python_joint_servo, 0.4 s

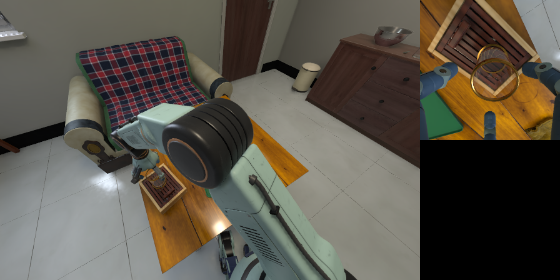R joints -49 38 82 -10 54 3, 362 434 844, 0 0 -100, 63 78 0, 93, tips 0 -55 146, 47 27 146, -47 27 147. Torso joints 187. Base. Camera 53 204 1431, 63 -5 -78, -9 -100 0
arm.servo_j([-0.849, 0.655, 1.433, -0.173, 0.936, 0.050])
arm.gripper.move(0.093)
arm.move_thumb(0.000, -0.055, 0.146)
arm.move_index(0.047, 0.027, 0.146)
arm.move_middle(-0.047, 0.027, 0.147)
torso.move(0.187)
base.move(0.000, 0.000, 0.000)

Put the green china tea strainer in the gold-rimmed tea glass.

arm.servo_j([-0.761, 0.502, 1.647, -0.168, 0.865, -0.031])
arm.gripper.move(0.094)
arm.move_index(0.048, 0.027, 0.146)
arm.move_middle(-0.048, 0.027, 0.147)
